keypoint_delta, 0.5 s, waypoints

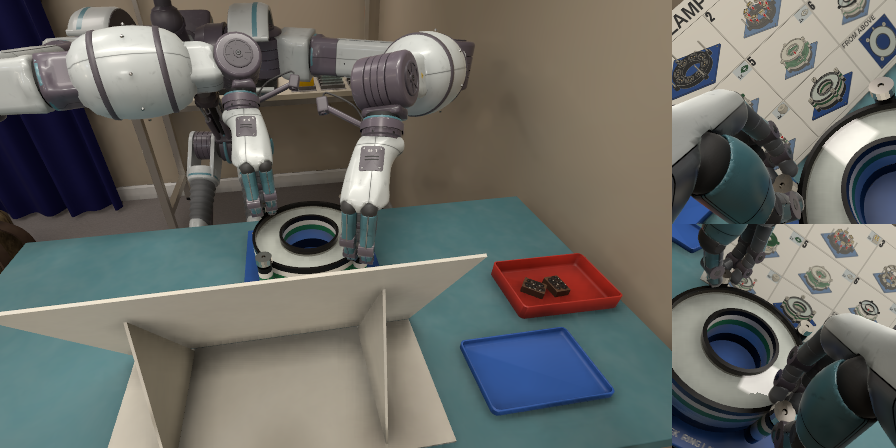R -142 386 606, 1 100 1, 11 0 -99, 15, tips 16 39 152, 34 74 154, 9 75 153. L 33 386 477, 0 100 -1, 16 0 99, 15, tips 25 -41 152, 33 -77 154, 8 -76 153. Base. Camera 482, -1 59 81, 100 2 0

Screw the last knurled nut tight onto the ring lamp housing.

R501499499507501484490500513t511522494i498491497m499491496 L500500499502501482494501516t495482494i499508498m500507497 B500500500
